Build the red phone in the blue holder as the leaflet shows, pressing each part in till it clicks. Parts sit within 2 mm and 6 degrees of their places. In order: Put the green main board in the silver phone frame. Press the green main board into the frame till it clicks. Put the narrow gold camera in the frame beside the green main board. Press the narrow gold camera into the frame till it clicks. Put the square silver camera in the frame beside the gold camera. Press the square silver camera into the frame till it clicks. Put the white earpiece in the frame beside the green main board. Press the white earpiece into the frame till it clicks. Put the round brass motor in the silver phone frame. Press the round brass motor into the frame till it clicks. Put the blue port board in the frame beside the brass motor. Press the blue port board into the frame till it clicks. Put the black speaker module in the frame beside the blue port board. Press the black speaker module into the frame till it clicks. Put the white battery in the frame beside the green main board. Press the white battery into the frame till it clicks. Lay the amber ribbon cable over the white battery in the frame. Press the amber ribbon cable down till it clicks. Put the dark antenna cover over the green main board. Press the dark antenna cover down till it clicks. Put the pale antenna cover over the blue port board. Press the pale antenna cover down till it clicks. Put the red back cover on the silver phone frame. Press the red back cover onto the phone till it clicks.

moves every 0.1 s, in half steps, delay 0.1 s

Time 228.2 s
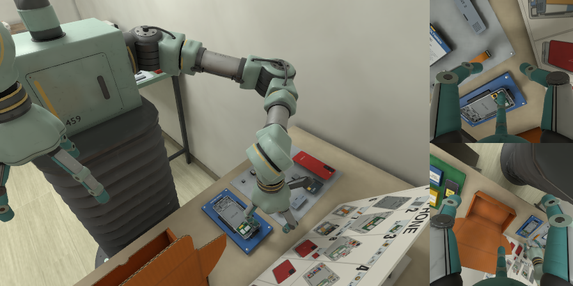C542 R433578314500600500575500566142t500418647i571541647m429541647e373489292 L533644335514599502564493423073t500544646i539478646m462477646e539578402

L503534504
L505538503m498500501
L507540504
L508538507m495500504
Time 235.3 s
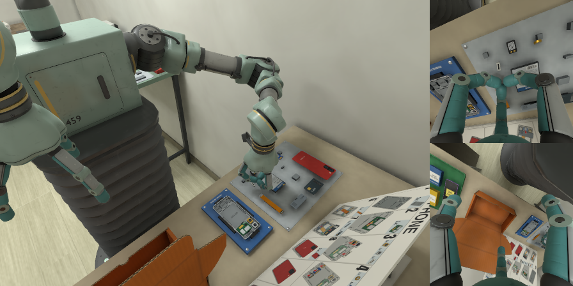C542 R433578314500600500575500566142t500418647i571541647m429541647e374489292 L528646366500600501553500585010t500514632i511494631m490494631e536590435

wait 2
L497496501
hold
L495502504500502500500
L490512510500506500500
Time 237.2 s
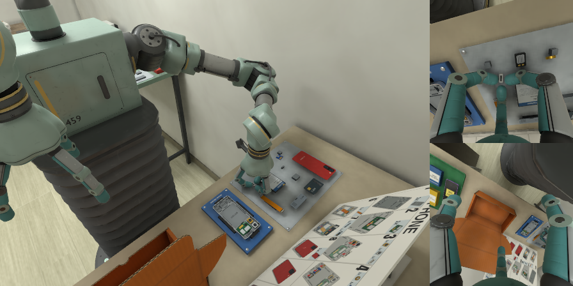C542 R433578314500600500575500566142t500418647i571541647m429541647e374489292 L527653368500600500551500586012t500514632i513493633m488493632e534594438

Lt500498500i498501500m504502500
Lt500501500i500501499m504502500
Lm504502500
Lt500499499i498502498m501500499
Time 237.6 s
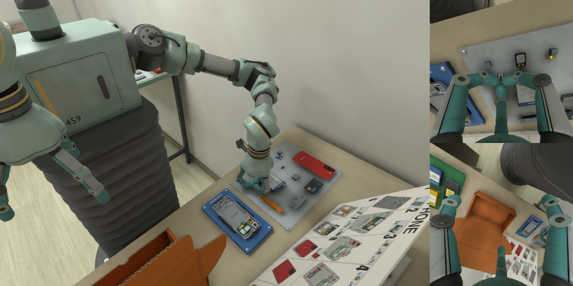C542 R433578314500600500575500566142t500418647i571541647m429541647e374489292 L527653368500600500551500586005t500511633i510494633m493496633e534594438

Lt500497499i496502498m501501498
hold
Li496503498
Lt500497498
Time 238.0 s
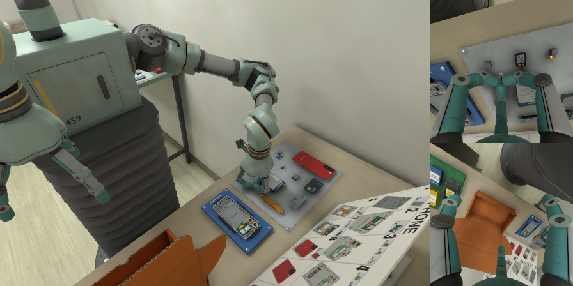C542 R433578314500600500575500566142t500418647i571541647m429541647e374489292 L527653368500600500551500586004t500511633i510494633m494497632e534594438

hold
Lm502500499
hold
L497496501
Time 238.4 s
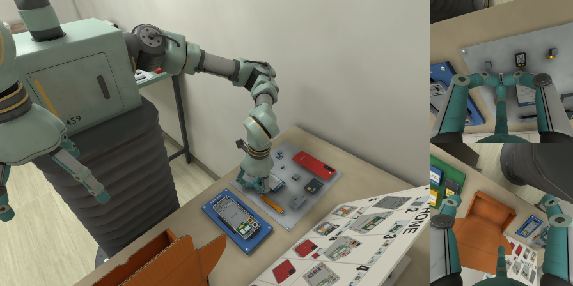C542 R433578314500600500575500566142t500418647i571541647m429541647e374489292 L527653368500600500551500586004t500511633i509494633m494496632e534594438

L497488501
L497478501
L498468499
L496464495500504500500
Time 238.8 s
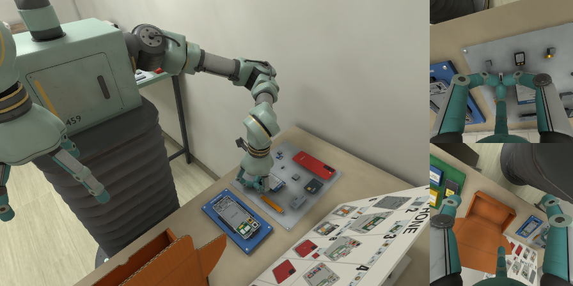C542 R433578314500600500575500566142t500418647i571541647m429541647e374489292 L527650368500600500551500586004t500511633i509493633m494496632e535593438

L492460482500520500500
L488460464500540500500
L483468439500562500500
L480480420500576500500i497504497
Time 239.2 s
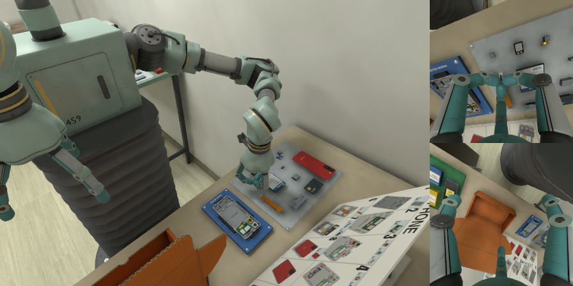C542 R433578314500600500575500566142t500418647i571541647m429541647e374489292 L525644363500600500566500575004t500511633i509493633m494496632e537590432

L477490408500584500500
L475494404500586500500
L475496404501586498500
L475496404501586498500
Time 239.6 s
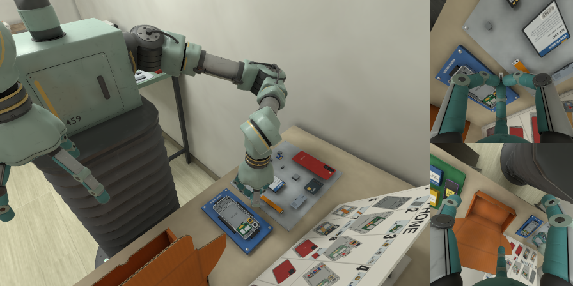C542 R433578314500600500575500566142t500418647i571541647m429541647e374489292 L522643347500600500593500536004t500511633i509494633m494496632e538588416

L476500407500586500500
L476506407500586500500
L478516415498580499500i497505496m501500500
L482522429498570499500
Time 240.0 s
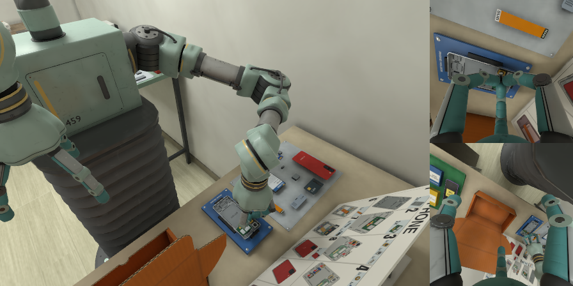C542 R433578314500600500575500566142t500418647i571541647m429541647e373489292 L518645332500600501599500488004t500511633i509494633m494496632e536585399

L488518455498548499500
L492510477
L496502495
hold
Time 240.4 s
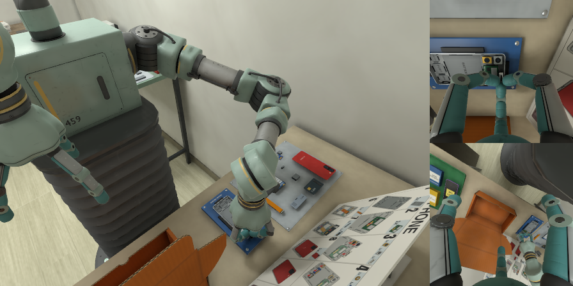C542 R433578314500600500575500566142t500418647i571541647m429541647e373489292 L517647326500600500595500468004t500511633i510494633m494496632e535585394

hold
hold
L497502501500502500500
L497506501
L497508501
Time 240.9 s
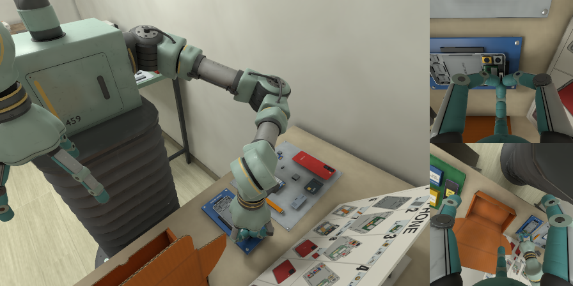C542 R433578314500600500575500566142t500418647i571541647m429541647e373489292 L517648326500600500594500467004t500511633i510494633m494496632e535585394

L499506502500502500500
hold
L499500502
hold
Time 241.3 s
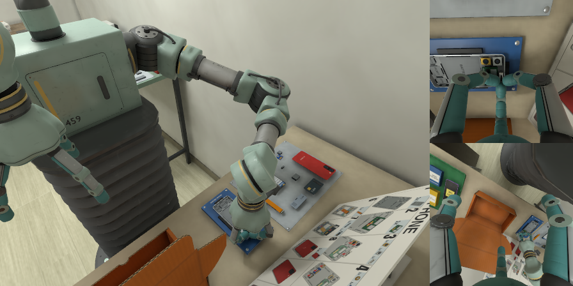C542 R433578314500600500575500566142t500418647i571541647m429541647e373489292 L517649326500600500594500466004t500511633i510494633m494496632e534586394

hold
hold
Lt500498499i497503498m499500500
Lt500499499i499501499m500501500
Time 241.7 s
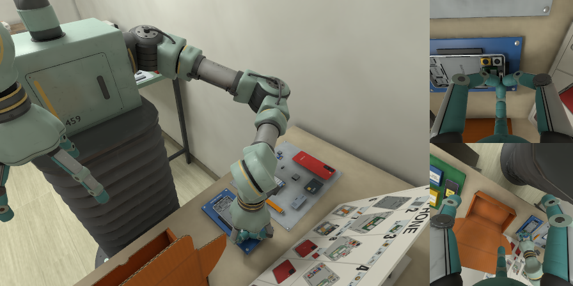C542 R433578314500600500575500566142t500418647i571541647m429541647e373489292 L517649326500600500594500466004t500511633i510494633m494496632e534586394

Lt500501500i501500500m499500500
Lt500503500i502499500m498499500
Lt500504500i504498500m497498500
Lt500504501i503499500m497498500
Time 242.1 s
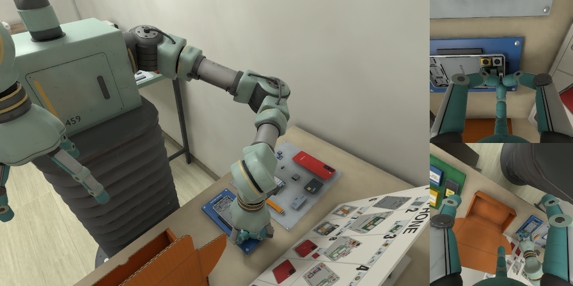C542 R433578314500600500575500566142t500418647i571541647m429541647e373489292 L517649326500600500594500466006t500512632i511493633m493496632e534586394

hold
Lt500502501m499499500
Lt500502501
hold
Lt500502501
Lt500500501m498499500
Lt500499500m497499501
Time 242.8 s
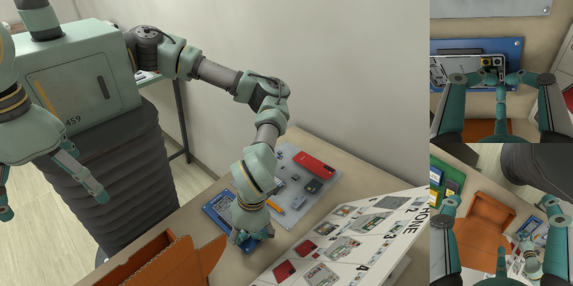C542 R433578314500600500575500566142t500418647i571541647m429541647e373489292 L517649326500600500594500466013t500516634i513492633m489493632e534586394

Lt500498499
hold
L497492501t500507500i507496500m490495501
L497480501t500517500i514492500m481489500
L497470501501500498500t500519504i520489508m474485508
L499462502503500495500t500520512i520489513m479488513
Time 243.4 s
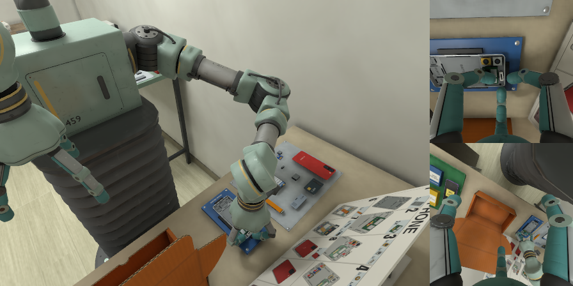C542 R433578314500600500575500566142t500418647i571541647m429541647e373489292 L516648326500600500594500466037t500527633i522487633m476486633e535585394

L503464506506500494500t500515512i514492511m489493511
L513468514507500492500m497498506
L525478525508500490500
L536488534508500490500i500500501
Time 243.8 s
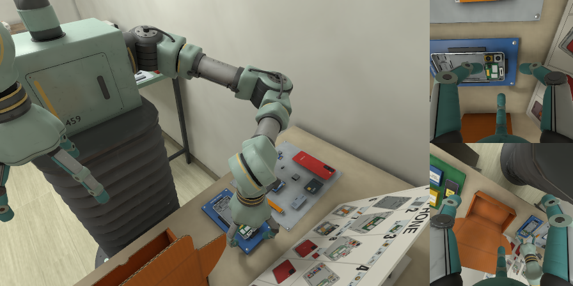C542 R433578314500600500575500566142t500418647i571541647m429541647e373489292 L517643327503600503594498466074t500544646i539477646m460477646e535581393

L539496537510500490500
L539498537509500491500
L530500528507500492500
L516498516
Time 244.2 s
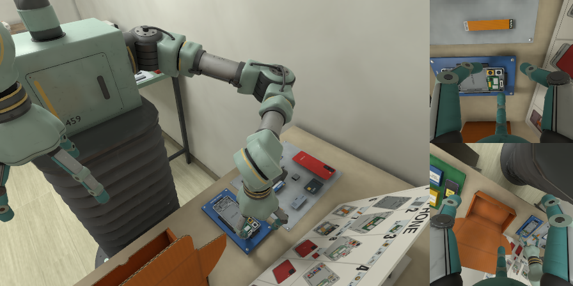C542 R433578314500600500575500566142t500418647i571541647m429541647e373489292 L524642332509599508594495466075t500545646i539477647m461477647e537578396

L505498507
hold
hold
hold
L493500492496488503500t500495495i496502496m504502497
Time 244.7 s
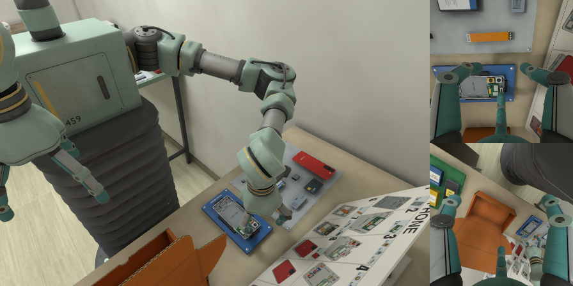C542 R433578314500600500575500566142t500418647i571541647m429541647e373489292 L526642334511599509594493466075t500545646i539477647m461477647e538577397

L488504484492476502500t500490492i489506487m510506488
L483508477486466504500t500487488i489506487m511506487
L480510478485462503500t500488491i491505491m509505490
L479510475485462503500i497502497m507504496
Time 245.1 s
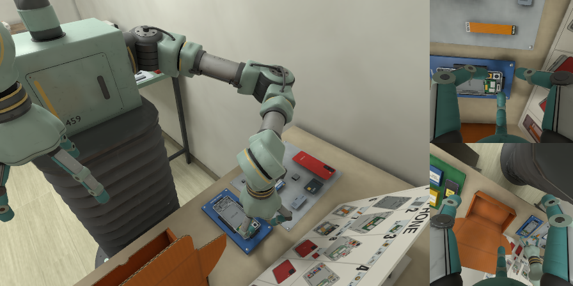C542 R433578314500600500575500566142t500418647i571541647m429541647e373489292 L524643331508600504598493481046t500531634i527484634m473484634e537581397

L478510477485462503500i497502499m503502499
L479508475483462502500t500498499i496502499m503502499
L479510475484462500500t500502502i494504497m505503497
L481508476484464500500t500493497i482511489m518511489
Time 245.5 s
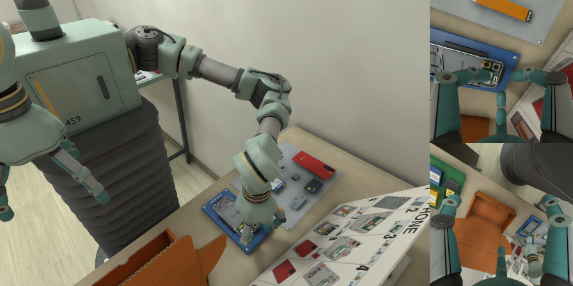C542 R433578314500600500575500566142t500418647i571541647m429541647e373489292 L521645327506600497600494504037t500527633i522487632m478487632e535586397

L482508479487466500500t500498500i500500501m500500501e490522492
L487504486e496512495
L490500492494488499500t500502501i508495505e498502495
hold
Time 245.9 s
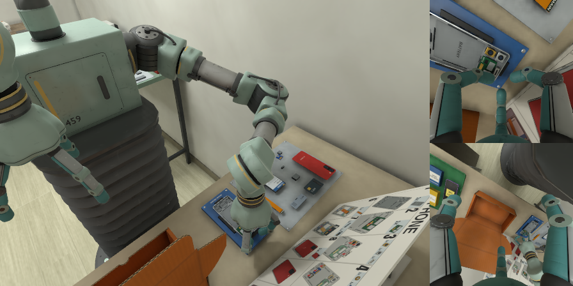C542 R433578314500600500575500566142t500418647i571541647m429541647e373489292 L519647324507599492598495519033t500525633i521488632m479488632e534589396

hold
L499498502
hold
L499500502
L499504502
L499508502
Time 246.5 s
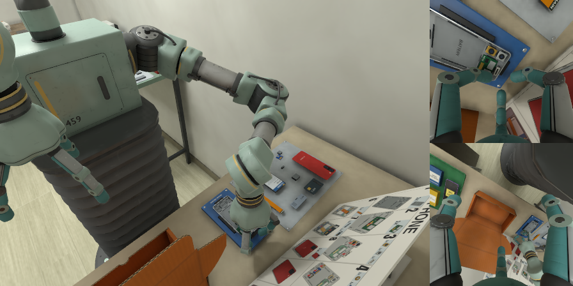C542 R433578314500600500575500566142t500418647i571541647m429541647e373489292 L519647323507599491598494519035t500525633i522487632m478487633e534589396

L499510502
L499508502
L500504500
L501500498
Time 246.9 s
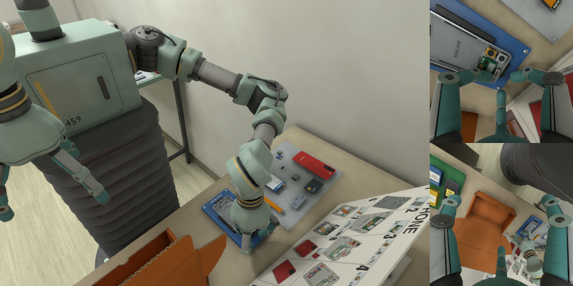C542 R433578314500600500575500566142t500418647i571541647m429541647e373489292 L519649324507599491598494519035t500525633i522487632m478487633e534590396

L502498496
hold
L501498498
L497492501
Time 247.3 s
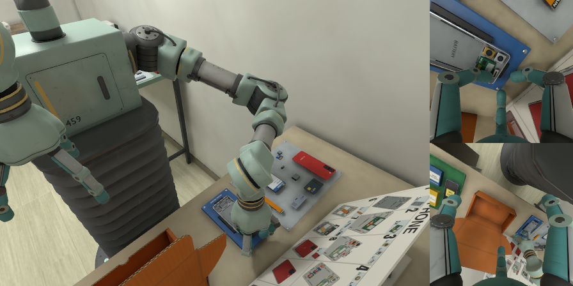C542 R433578314500600500575500566142t500418647i571541647m429541647e373489292 L519649323507599491598494519035t500525633i522487632m478487633e534590396

L495480504
L494476506
L495480504
hold
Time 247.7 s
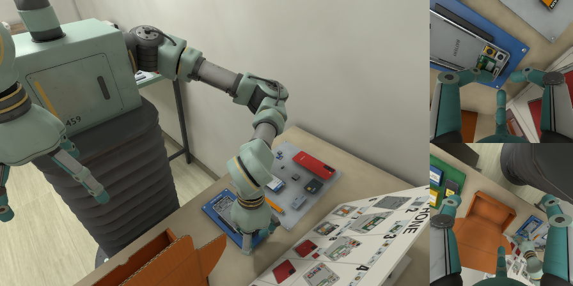C542 R433578314500600500575500566142t500418647i571541647m429541647e373489292 L519647323507599491598494519035t500525633i522487632m478487633e534589396

hold
hold
L499484502503500499500t500503500i503498500m497498500
L500472504504500500500t500509503i510494506m490494506
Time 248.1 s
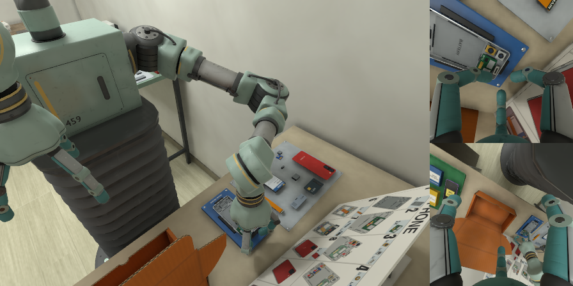C542 R433578314500600500575500566142t500418647i571541647m429541647e373489292 L519646323507599492598494519036t500526633i522487633m477487633e535588396

L501468514511500501500t500513510i517490514m484491514
L504474530515500501500t500516513
L508484548521498503500
L509492559525498504500m498499502
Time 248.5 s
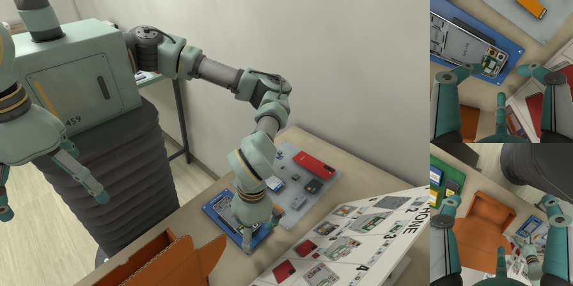C542 R433578314500600500575500566142t500418647i571541647m429541647e373489292 L520642327507600499598494519073t500544646i539477646m462478646e536583395

L509496562525498504500
L508498557523500504500
L505498537515500501500
L501498519
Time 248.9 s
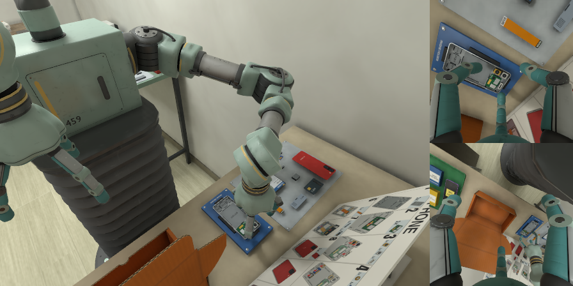C542 R433578314500600500575500566142t500418647i571541647m429541647e373489292 L521642337505599512598493519075t500545647i540477646m461478647e537580398

L499498506
hold
hold
L497502489496500500500t500493493i493504492m507504491
L493508476489500499500t500489490i490506489m511506487
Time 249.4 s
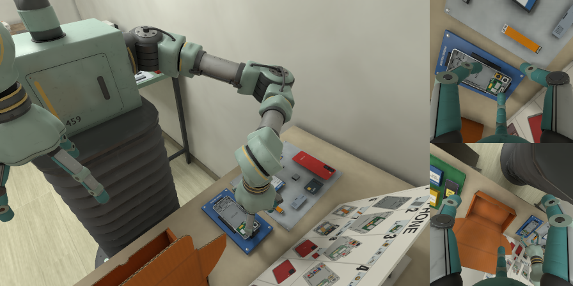C542 R433578314500600500575500566142t500418647i571541647m429541647e373489292 L522642337505599513598493519069t500543645i537478645m464479645e537580398

L490512465483500498500t500488488i489506488m510506488
L488514459480500496500t500490492i490506493m509505494
L487514457479500497500i497502497m503502498
L487514457479500497500t500496499i497502499m503502499
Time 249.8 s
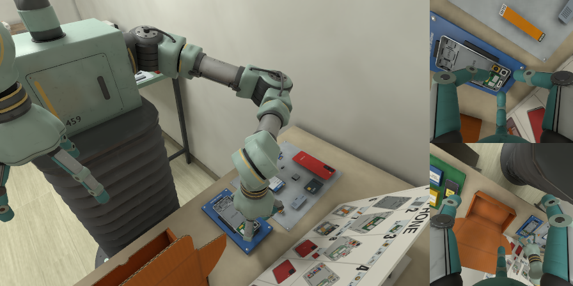C542 R433578314500600500575500566142t500418647i571541647m429541647e373489292 L520644330506600503598494520041t500528633i525486633m475486633e536584397

L490512460481500497500t500497499i497502499m503501499
L491510466483500498500t500499501i488507494m512507494
L494506478488500498500t500506502i498501500m502501500
L495502488t500496498i497502499m503502499
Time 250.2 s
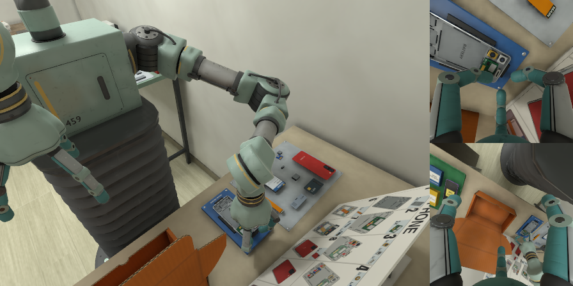C542 R433578314500600500575500566142t500418647i571541647m429541647e373489292 L519646324507600494598494520030t500527633i518489630m482489630e535587396

Lt500497499i504498503m496498503
Lt500497499i503498501
Li503498501m497498501
hold
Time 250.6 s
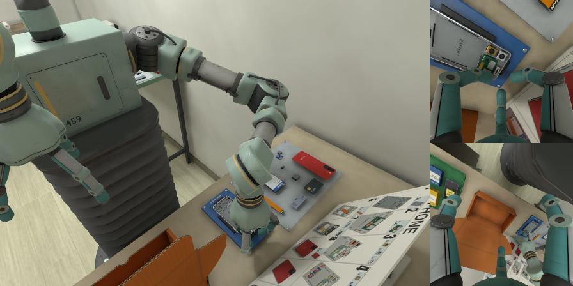C542 R433578314500600500575500566142t500418647i571541647m429541647e373489292 L519647323507599492598494520034t500525633i522487632m479488633e534588396

L499500502
L499504502
L499508502
L499510502
L497508501
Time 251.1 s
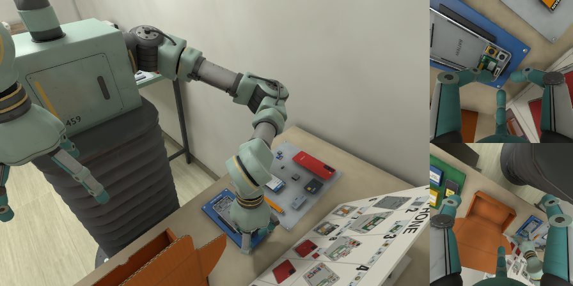C542 R433578314500600500575500566142t500418647i571541647m429541647e373489292 L519648323507599492598495520035t500525633i522487632m478487632e534589396

L498506499
hold
L501498498
L501498498
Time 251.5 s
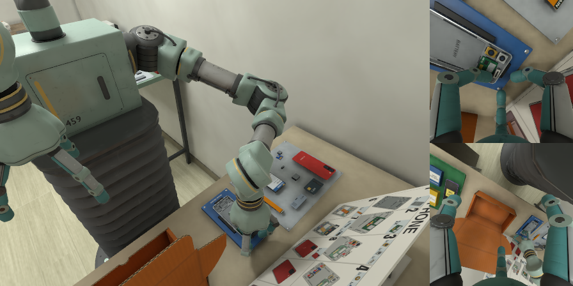C542 R433578314500600500575500566142t500418647i571541647m429541647e373489292 L519649323507599492598494520035t500525633i522487632m478487632e534590396

L502498496
L501498498
hold
L499492502
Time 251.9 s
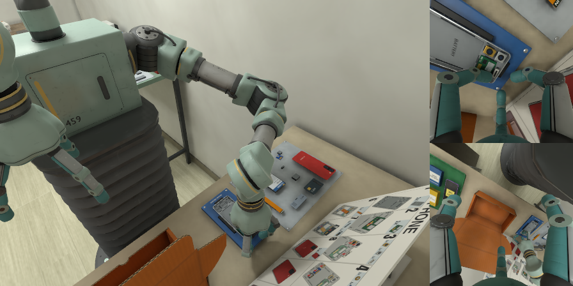C542 R433578314500600500575500566142t500418647i571541647m429541647e373489292 L519649323507599492598495520035t500525633i522487632m478487632e534590395

L495480504
L494476506
L495480504
hold
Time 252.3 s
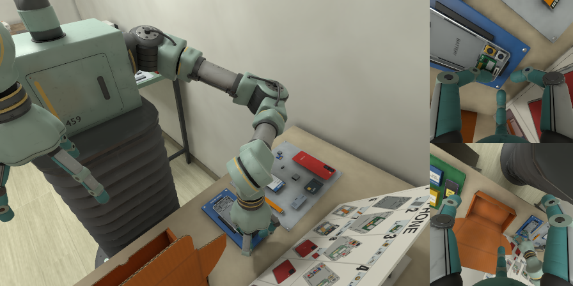C542 R433578314500600500575500566142t500418647i571541647m429541647e373489292 L519647323507599492598494520035t500525633i522487632m478487632e534588396

L499494502
hold
hold
L499484502503500499500t500507501i507496502m493496502
L498474504504500500500t500510507i514492512m486492512
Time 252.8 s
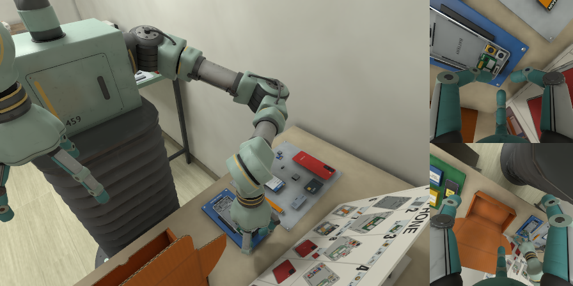C542 R433578314500600500575500566142t500418647i571541647m429541647e373489292 L519646323507599492598495520036t500526633i522487632m478487633e535588396

L500468516511500501500t500518514i515491514m484491514
L502474530514500503500
L506482547521500503500
L509492559525500504500
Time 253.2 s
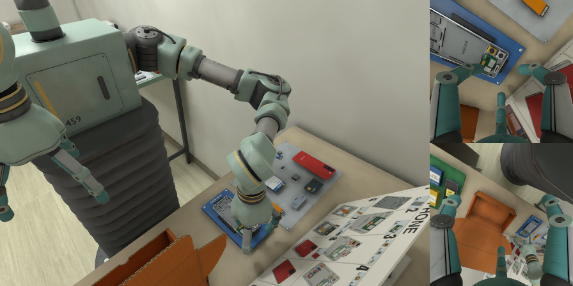C542 R433578314500600500575500566142t500418647i571541647m429541647e373489292 L519642325507600496598494520072t500543645i538478646m462478646e535584395

L510496560526500503500
L508500557523498504500
L505498537
hold
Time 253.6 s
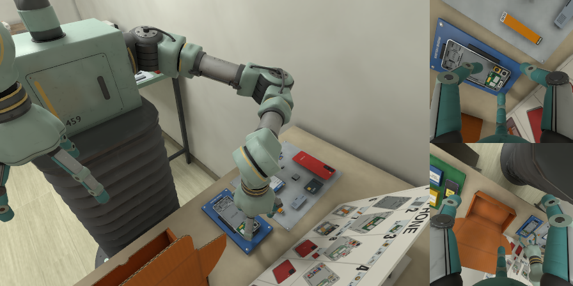C542 R433578314500600500575500566142t500418647i571541647m429541647e373489292 L521642336505599511598493519074t500545647i539477647m461477647e537580397

hold
hold
L499498502
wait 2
L495502488494500499500t500495496i496502496m504502497
L493506476489502499500t500491491i490506486m511506487
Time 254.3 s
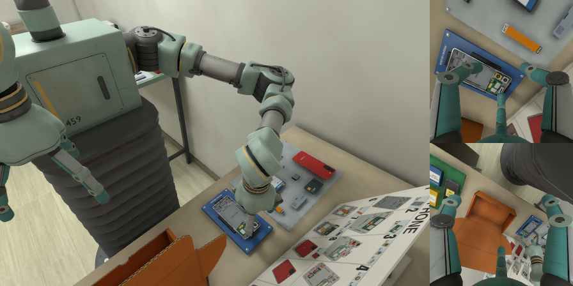C542 R433578314500600500575500566142t500418647i571541647m429541647e373489292 L522642337504599513598493520074t500545647i539478647m461477647e537580398

L490512465483502498500t500489488i490506487m511506487
L490514460481502497500t500489490i491506491m509505490
L489514458480500496500t500492494i497502497
L487512457479500497500i497502499
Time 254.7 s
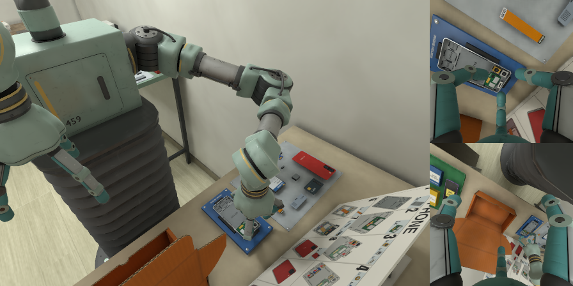C542 R433578314500600500575500566142t500418647i571541647m429541647e373489292 L520644331506600504598494519045t500530634i526485633m474485633e536584396

L488512459480500498500t500497500i496502500m504502500
L491510466483500498500t500501503i494503498m505503498
L494506478488500498500t500493497i482510489m518511489
L497502489t500498499i499500500m500501500
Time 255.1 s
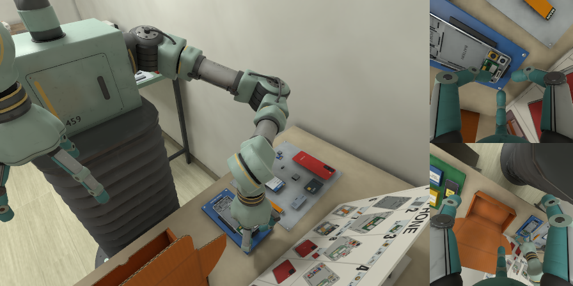C542 R433578314500600500575500566142t500418647i571541647m429541647e373489292 L519646324507600494598494520035t500528634i521488631m479488631e535588396

hold
Li508495505m492495505
Li504498502
hold
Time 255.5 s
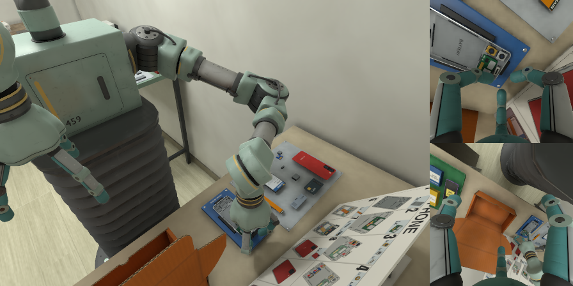C542 R433578314500600500575500566142t500418647i571541647m429541647e373489292 L519647323507599492598495520033t500525633i521488632m479488632e534588396

L497500501
L497504501
L497508501
L499510502
L499508502
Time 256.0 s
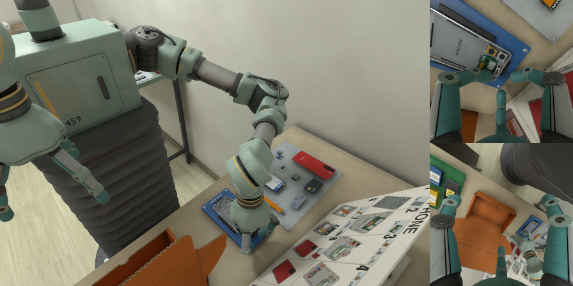C542 R433578314500600500575500566142t500418647i571541647m429541647e373489292 L519648323507599492598495520035t500525633i522487632m478487632e534589396

L500504500
L501500498
L502498496
L502498496
